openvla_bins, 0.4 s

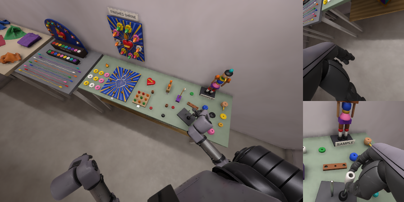R 327 93 750, -20 9 98, 91 -34 22, 5, tips 16 33 124, 22 61 125, 5 45 63, -12 43 56, -28 40 50. L -345 371 558, -8 76 64, 42 61 -67, 96, tips 15 12 123, 26 -105 124, 5 -106 125, -16 -106 122, -40 -102 103. Base. Head -28 66. Camera 887, 0 -41 -91

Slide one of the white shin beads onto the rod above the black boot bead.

128 130 134 128 128 128 0 128 128 128 128 127 127 128 128 128 128 128 128 128 128 128 128 128 128 128 128 128 255 128 128 128 128 128 128 128 128 128 128 128 128 128 128 128 128 128 128 128 128
